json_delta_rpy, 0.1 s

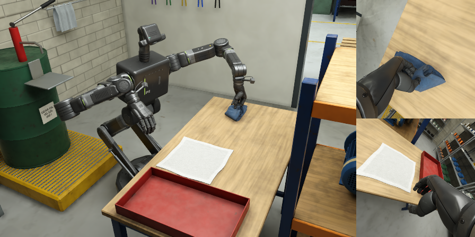R 411 -323 163, 0 0 -100, 100 0 0, 45, tips 15 17 124, 21 76 125, 4 77 125, -12 76 122, -28 79 109. L 506 277 51, -10 -59 -80, -14 -79 60, 3, tips 18 -42 122, 20 -61 126, 4 -59 125, -13 -56 122, -28 -58 109. Base. Camera 1431 -1144 953, -61 62 -50, 73 68 -5

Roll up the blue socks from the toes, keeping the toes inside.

{"left": {"position": {"x": 0.8, "y": 1.4, "z": 1.3}, "grip": 0.33, "thumb": {"thumb_x": -0.5, "thumb_y": 8.2, "thumb_z": 1.0}, "index": {"index_x": 0.0, "index_y": -5.3, "index_z": 0.2}, "middle": {"middle_x": -0.1, "middle_y": -4.1, "middle_z": 0.0}, "ring": {"ring_x": 0.5, "ring_y": -2.5, "ring_z": -0.3}, "little": {"little_x": 0.0, "little_y": -3.3, "little_z": -0.3}}}
